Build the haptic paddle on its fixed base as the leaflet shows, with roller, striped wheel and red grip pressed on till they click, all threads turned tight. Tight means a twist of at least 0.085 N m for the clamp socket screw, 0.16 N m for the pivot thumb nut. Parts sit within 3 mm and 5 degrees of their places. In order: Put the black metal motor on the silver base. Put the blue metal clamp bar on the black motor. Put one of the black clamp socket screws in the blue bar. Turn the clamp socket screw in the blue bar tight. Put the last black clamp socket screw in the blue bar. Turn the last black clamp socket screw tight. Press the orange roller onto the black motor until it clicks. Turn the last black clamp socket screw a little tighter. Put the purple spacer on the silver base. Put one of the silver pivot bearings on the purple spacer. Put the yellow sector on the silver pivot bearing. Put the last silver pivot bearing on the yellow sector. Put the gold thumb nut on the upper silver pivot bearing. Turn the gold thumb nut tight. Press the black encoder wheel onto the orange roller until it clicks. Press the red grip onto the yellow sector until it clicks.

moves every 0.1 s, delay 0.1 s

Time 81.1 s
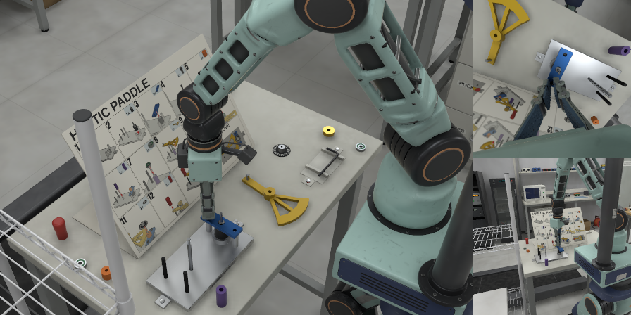C544 R489734453501600500492500400008e533595421

R500499501501555500500
R500499501501555500500
R500499501501555500500e495510477
R500499501501555500500
R500499501501555500500
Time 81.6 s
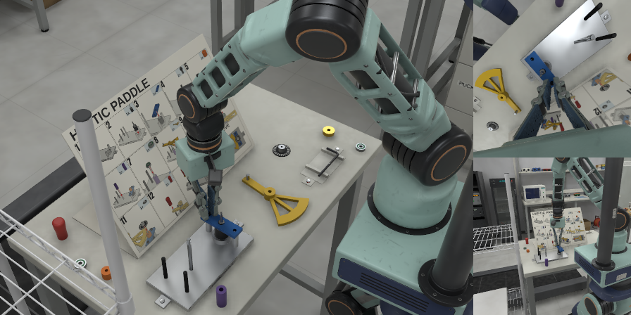C544 R489734453501600499409501459008e530599410

R500499501501555500500e495514476
R501499501501556500500
R501499501501556500500
R501499501501556500500e494518476
R501499501501555500500
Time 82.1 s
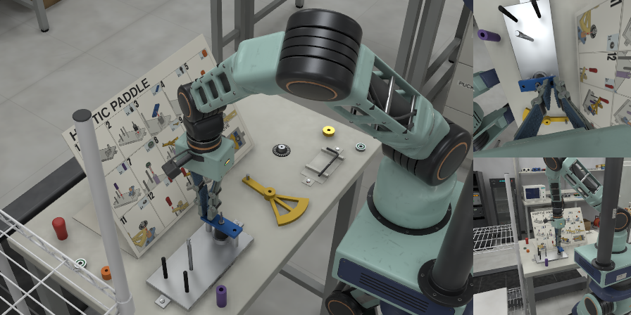C544 R488734452501600500420501560008e527607398

R501499501501555500500
R501499501500556500500e495520480
R500499501500552500500
R500500501501532500500
hold
